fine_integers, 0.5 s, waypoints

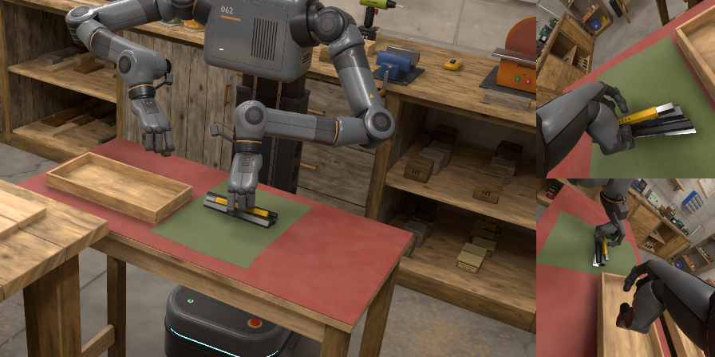R 485 -64 102, 0 0 -100, 59 81 0, 11, tips 17 27 108, 26 65 109, 6 44 74, -13 40 67. L 497 171 25, -20 1 -98, -94 -30 18, 10, tips 17 -27 108, 26 -65 109, 6 -44 74, -13 -40 66. Base. Camera 1792 703 803, -84 -30 -44, -38 92 10
48469,-6430,10187,-9709,-29875,22,1062,1691,2734,10785,2562,6521,10889,560,4371,7442,-1309,4011,6665,49707,17064,2512,24406,-17889,-2551,1046,1671,-2748,10767,2561,-6510,10897,560,-4377,7440,-1311,-4015,6621,0,0,0

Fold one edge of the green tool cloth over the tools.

48467,-6410,10206,-9709,-29875,22,1091,1686,2668,10784,2579,6564,10931,560,4373,7453,-1331,4017,6601,48295,18667,7877,22733,-20441,-1930,1083,1667,-2757,10775,2595,-6515,10894,560,-4381,7458,-1331,-4013,6601,-1,0,2
